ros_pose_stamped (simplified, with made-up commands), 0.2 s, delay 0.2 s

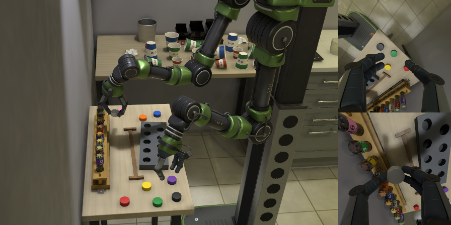R 586 -70 1039, -3 0 -100, -96 27 3, 28, tips 0 -22 144, 12 23 147, -12 23 146. L 412 365 1070, -1 -1 -100, 78 62 -1, 44, tips 0 31 145, 12 -30 147, -12 -30 147. Base. Camera 591 1386 1984, -14 -83 -54, -99 13 4
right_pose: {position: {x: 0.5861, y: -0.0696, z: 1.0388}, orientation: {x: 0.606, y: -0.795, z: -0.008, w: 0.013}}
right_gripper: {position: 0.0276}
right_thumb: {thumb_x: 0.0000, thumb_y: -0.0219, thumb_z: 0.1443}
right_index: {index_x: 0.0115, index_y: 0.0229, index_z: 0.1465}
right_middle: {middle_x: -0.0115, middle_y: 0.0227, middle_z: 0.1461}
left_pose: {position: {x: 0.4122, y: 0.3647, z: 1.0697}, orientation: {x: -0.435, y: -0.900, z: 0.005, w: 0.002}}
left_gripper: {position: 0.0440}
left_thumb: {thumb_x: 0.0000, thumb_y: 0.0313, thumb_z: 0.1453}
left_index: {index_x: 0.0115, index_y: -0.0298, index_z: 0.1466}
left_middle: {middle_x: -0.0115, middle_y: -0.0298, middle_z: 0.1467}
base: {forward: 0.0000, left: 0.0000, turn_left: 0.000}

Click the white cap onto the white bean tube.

right_pose: {position: {x: 0.6293, y: 0.0341, z: 1.0554}, orientation: {x: 0.630, y: -0.776, z: -0.014, w: 0.016}}
right_gripper: {position: 0.0127}
right_thumb: {thumb_x: 0.0000, thumb_y: -0.0047, thumb_z: 0.1378}
right_index: {index_x: 0.0115, index_y: 0.0075, index_z: 0.1419}
right_middle: {middle_x: -0.0115, middle_y: 0.0082, middle_z: 0.1415}
left_pose: {position: {x: 0.4122, y: 0.3650, z: 1.0697}, orientation: {x: -0.435, y: -0.900, z: 0.005, w: 0.002}}
left_gripper: {position: 0.0442}
left_thumb: {thumb_x: 0.0000, thumb_y: 0.0313, thumb_z: 0.1449}
left_index: {index_x: 0.0115, index_y: -0.0303, index_z: 0.1461}
left_middle: {middle_x: -0.0115, middle_y: -0.0299, middle_z: 0.1466}
